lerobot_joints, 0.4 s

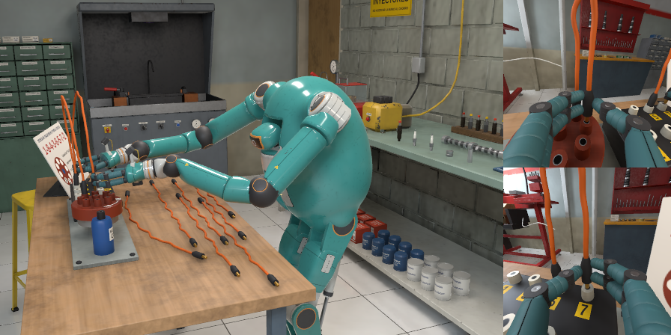R joints 53 41 -34 71 7 -15 137, 765 -237 142, 96 24 -15, 25 -97 3, 10, tips 0 -15 145, 12 12 146, -12 12 146. L joints 56 22 -36 82 -13 -38 146, 721 37 172, 96 -26 -13, -26 -97 2, 10, tips 0 15 145, 12 -12 147, -12 -12 146. Torso joints 471. Base. Camera 815 1664 595, -33 -91 -25, -94 35 -1
{"right_j1.pos": 53.1, "right_j2.pos": 41.3, "right_j3.pos": -33.9, "right_j4.pos": 71.0, "right_j5.pos": 6.7, "right_j6.pos": -15.0, "right_j7.pos": 137.0, "right_grip.pos": 8, "right_thumb_x.pos": 0.0, "right_thumb_y.pos": -14.8, "right_thumb_z.pos": 145.0, "right_index_x.pos": 11.5, "right_index_y.pos": 12.4, "right_index_z.pos": 146.0, "right_middle_x.pos": -11.5, "right_middle_y.pos": 11.7, "right_middle_z.pos": 145.9, "left_j1.pos": 56.0, "left_j2.pos": 22.2, "left_j3.pos": -35.7, "left_j4.pos": 82.1, "left_j5.pos": -12.9, "left_j6.pos": -38.1, "left_j7.pos": 146.4, "left_grip.pos": 8, "left_thumb_x.pos": 0.0, "left_thumb_y.pos": 15.2, "left_thumb_z.pos": 145.4, "left_index_x.pos": 11.5, "left_index_y.pos": -11.5, "left_index_z.pos": 146.5, "left_middle_x.pos": -11.5, "left_middle_y.pos": -11.7, "left_middle_z.pos": 146.0, "t1.pos": 471.2, "forward.pos": 0.0, "left.pos": 0.0, "turn_left.pos": 0.0}

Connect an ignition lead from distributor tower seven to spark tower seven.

{"right_j1.pos": 53.2, "right_j2.pos": 39.5, "right_j3.pos": -33.7, "right_j4.pos": 67.8, "right_j5.pos": 6.0, "right_j6.pos": -12.9, "right_j7.pos": 136.3, "right_grip.pos": 0, "right_thumb_x.pos": 0.0, "right_thumb_y.pos": 3.7, "right_thumb_z.pos": 136.2, "right_index_x.pos": 11.5, "right_index_y.pos": -2.6, "right_index_z.pos": 139.1, "right_middle_x.pos": -11.5, "right_middle_y.pos": -3.2, "right_middle_z.pos": 138.9, "left_j1.pos": 55.5, "left_j2.pos": 21.0, "left_j3.pos": -35.5, "left_j4.pos": 79.7, "left_j5.pos": -14.4, "left_j6.pos": -36.2, "left_j7.pos": 146.6, "left_grip.pos": 0, "left_thumb_x.pos": 0.0, "left_thumb_y.pos": -5.5, "left_thumb_z.pos": 135.8, "left_index_x.pos": 11.5, "left_index_y.pos": 6.1, "left_index_z.pos": 138.8, "left_middle_x.pos": -11.5, "left_middle_y.pos": 2.4, "left_middle_z.pos": 139.9, "t1.pos": 471.2, "forward.pos": -0.1, "left.pos": 0.0, "turn_left.pos": 0.0}
